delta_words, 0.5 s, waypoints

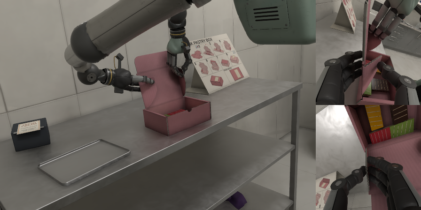R 68 229 1197, 0 98 21, -93 7 -37, 0, tips 0 -10 145, 23 5 147, 0 6 146, -23 5 147. L -70 246 1124, 80 33 50, 59 -27 -76, 28, tips 0 27 145, 23 -19 146, 0 -18 147, -23 -19 147. Base. Camera 1214, -3 29 96, 99 10 0

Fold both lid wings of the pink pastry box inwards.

R right 0t500515492i500493496m500493497r500490495 L right 2 away 5 tipaway 0 close 3t500501501i500509500m500504500r500503500 B500500500
